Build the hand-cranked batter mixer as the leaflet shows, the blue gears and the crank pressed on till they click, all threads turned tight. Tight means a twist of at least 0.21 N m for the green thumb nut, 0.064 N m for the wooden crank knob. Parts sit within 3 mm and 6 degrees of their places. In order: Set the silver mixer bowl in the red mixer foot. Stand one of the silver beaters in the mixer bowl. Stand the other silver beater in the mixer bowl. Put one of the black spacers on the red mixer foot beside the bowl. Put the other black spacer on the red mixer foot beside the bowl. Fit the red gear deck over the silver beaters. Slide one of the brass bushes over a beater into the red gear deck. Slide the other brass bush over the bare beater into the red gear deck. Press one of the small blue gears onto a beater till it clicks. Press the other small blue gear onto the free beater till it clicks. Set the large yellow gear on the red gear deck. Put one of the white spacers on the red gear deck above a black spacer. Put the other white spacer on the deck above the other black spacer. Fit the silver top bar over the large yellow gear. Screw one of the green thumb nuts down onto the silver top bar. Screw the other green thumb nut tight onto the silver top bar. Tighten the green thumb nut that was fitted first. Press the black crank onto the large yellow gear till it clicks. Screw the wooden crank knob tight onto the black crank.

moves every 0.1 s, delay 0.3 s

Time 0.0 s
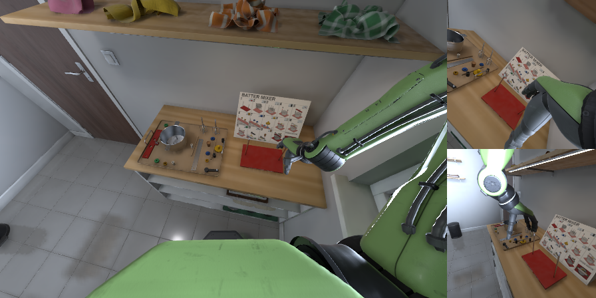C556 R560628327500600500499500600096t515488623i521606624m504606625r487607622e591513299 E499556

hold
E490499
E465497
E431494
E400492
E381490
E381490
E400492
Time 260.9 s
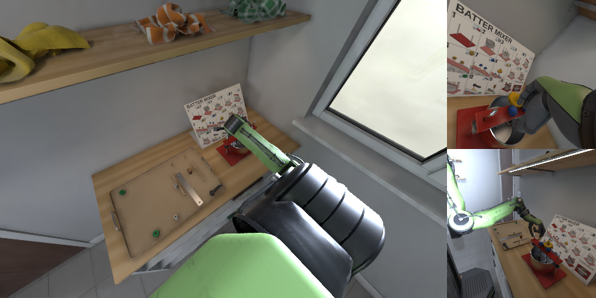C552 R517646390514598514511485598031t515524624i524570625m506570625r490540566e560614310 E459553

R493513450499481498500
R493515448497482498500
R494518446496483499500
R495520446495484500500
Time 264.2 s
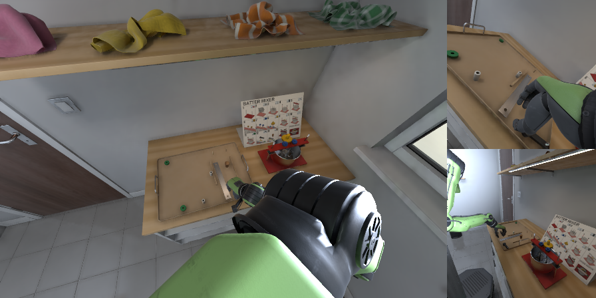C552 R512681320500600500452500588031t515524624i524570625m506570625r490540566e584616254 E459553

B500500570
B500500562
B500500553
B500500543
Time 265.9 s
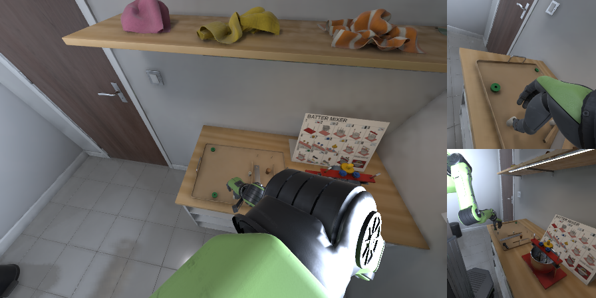C552 R513682321500600500452500588031t515524624i524570625m506570625r490540566e583615257 E459553

R499511500
R499506500
R500502500
hold
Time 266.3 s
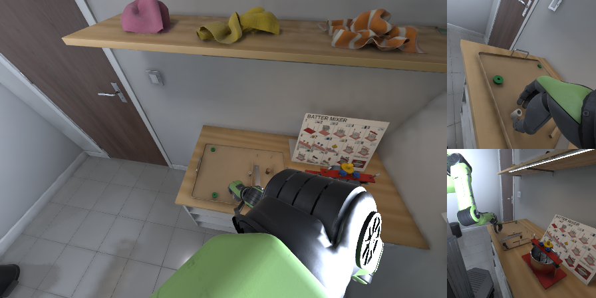C552 R515689320500600500451500587031t515524624i524570625m506570625r490540566e581617255 E459553

Rt500503500i500496500m500496500
Rm500495500
Rt500503500i500495500
Rt500503500i500495500m500495500
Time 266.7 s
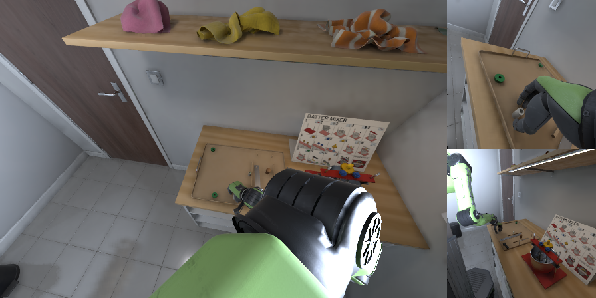C552 R515691320500600500451500587031t515524624i524570625m506570625r490540566e580617255 E459553

Ri500495500m500495500
Rt500503500i500495500m500495500
Rt500503500i500495500m500495500
Rt500503500i500495500m500495500
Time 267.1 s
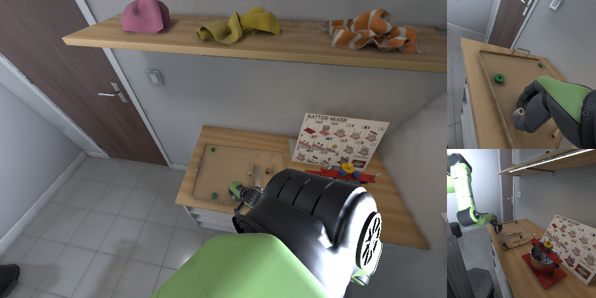C552 R515691320500600500451500587021t515528624i524564625m506564625r490540566e580617255 E459553

Rt500503500i500495500m500495500
Rt500503501i500495500m500495500
Rt500499500i500494500m500499500
Rt501505499i499497499m500498499
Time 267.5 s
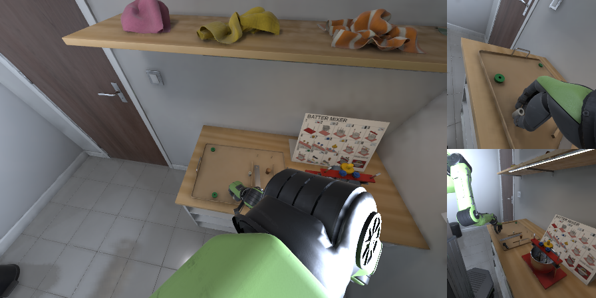C552 R515691320500600500451500587012t515531624i524558626m506558625r490540566e580617255 E459553

Rt501513496i498496497m499495497r500500497
Rt502516495i498496497m499494497
Rt502512497i499496498m500495498r500500497
Rt502511497i499493498m500494497r500500497
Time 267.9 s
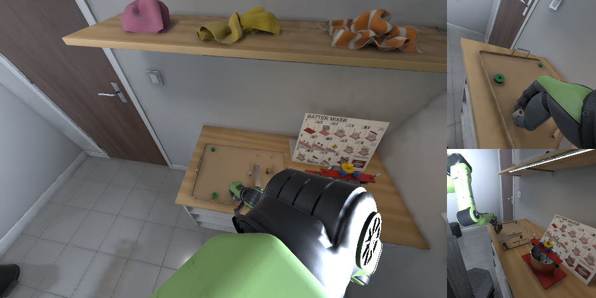C552 R515691320500600500451500587010t515530624i524554626m506556625r490540566e580617255 E459553

hold
Rt501511497r500500497
hold
R500498501m500494498r500501497
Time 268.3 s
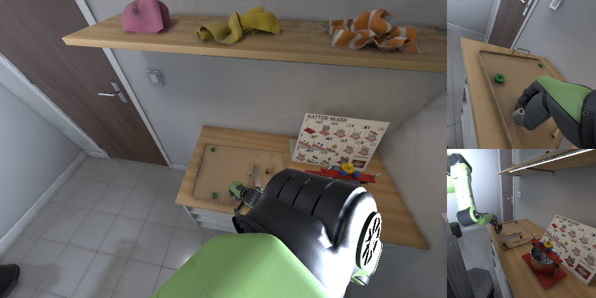C552 R515691320500600500451500587007t515533624i524555625m506555625r490540562e580617255 E459553

R499487504501500500500
R499474508502499500500
R498465518503500499500i499494498r500501498
R497462527504501497500
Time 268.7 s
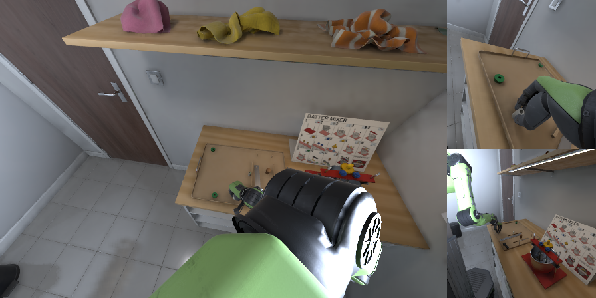C552 R515690320500600500451500587007t514533624i524555625m506555625r490541558e580617255 E459553

R496462536505504497500
R497465542505507497500m499494497r500501499
R499469546505510496500
R500472547505512496500
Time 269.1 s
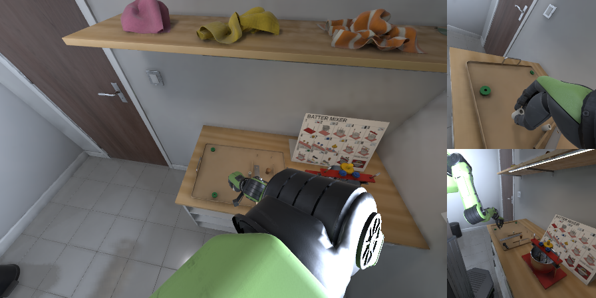C552 R514676329502600505452497588007t514533624i524554625m507555626r490542556e585614263 E459553

R501473548505513497500
R502474550505515498500
R504475550504517498500
R505475550503518498500t503512496m500494497
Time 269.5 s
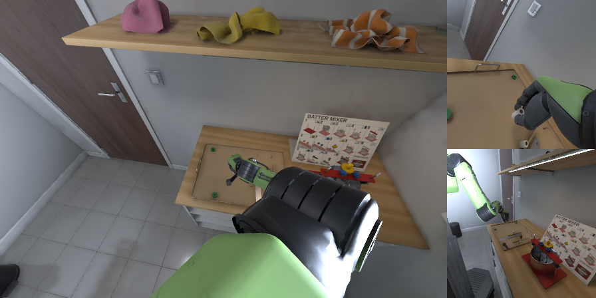C552 R514664347508599511465493593007t514533624i524554625m506555625r490543555e583614278 E459553

R506475549503518499500t503514496i498493497m500493497
R507476548502518499500t503516495i498492497m500492496
R509476547501519500500t503514496m500493497
R509476547501519501500t503515495m499492496
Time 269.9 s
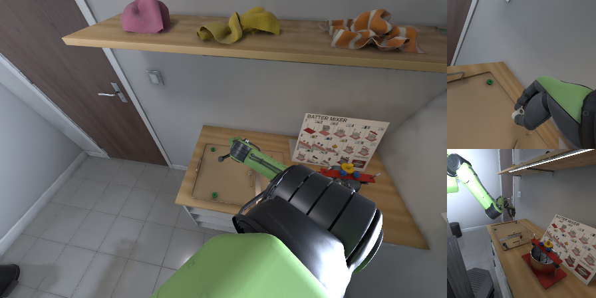C552 R515654367514598513488488599006t514533624i524555625m506555625r490543555e574616293 E459553

R510476546500519502500t503516495i497491497
R510476545499518502500
R512475546499518503500
R513474546499518504500
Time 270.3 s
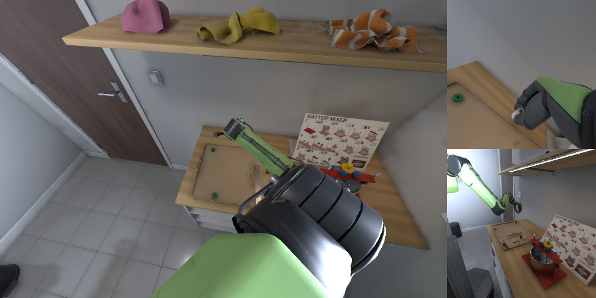C552 R518645386516598511514487598006t515533624i524555625m506555625r490543555e563615307 E459553

R515474545499517505500
R515475542499515506500
R515477537500513506500
R514480530500511506500
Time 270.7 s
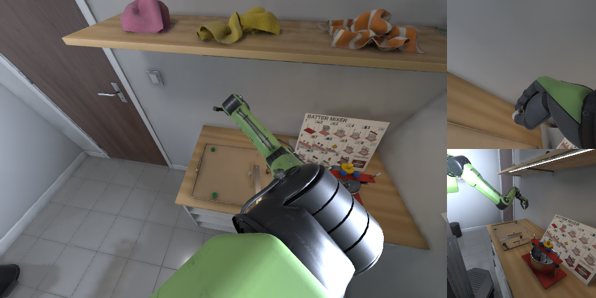C552 R522635405512599504540491591006t515534624i524555626m505554625r490543555e551609321 E459553

R512484523500510505500
R510487517500508505500t502513496i498491496m500494497
R508491510500506503500t502510497i499493497m501495498
R506495505499505502500
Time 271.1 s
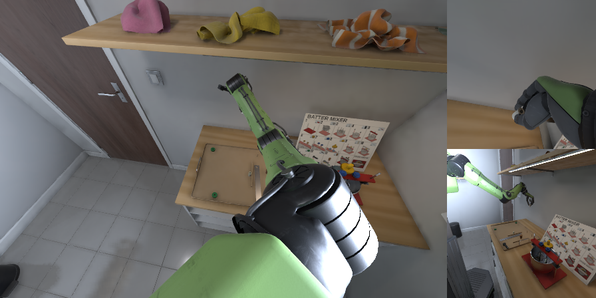C552 R527626419504600501556497583006t515534624i524555626m505554625r490543555e543599332 E459553

R503498501t502511497
hold
hold
hold
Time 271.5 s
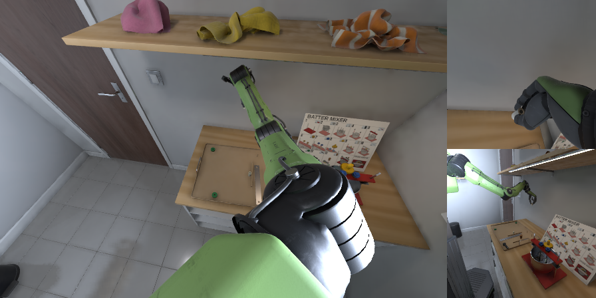C552 R530623423500600499563501578007t515533624i524554625m507555625r490543555e540593336 E459553

B500500495
B500500485
B500500473
B500500461
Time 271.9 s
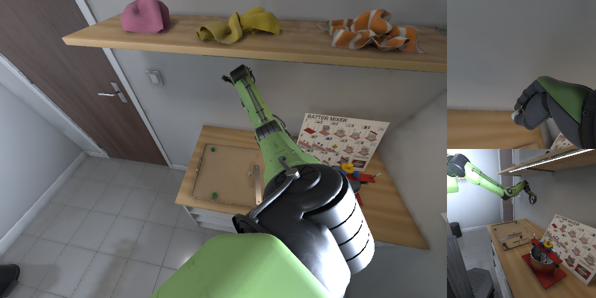C552 R530623423500600499563500578007t515533624i524554625m507555625r490543555e540593336 E459553

R502499500 B500500451
B500500442
R501500500 B500500434
B500500428
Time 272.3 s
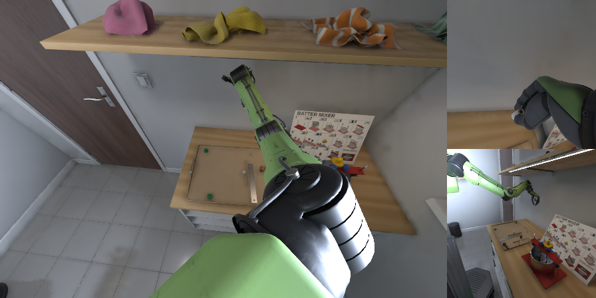C552 R530623423500600499563500578007t515533624i524554625m507555625r490543555e538593337 E459553

R501500500500501500500 B500500422
B500500418
B500500415
B500500415
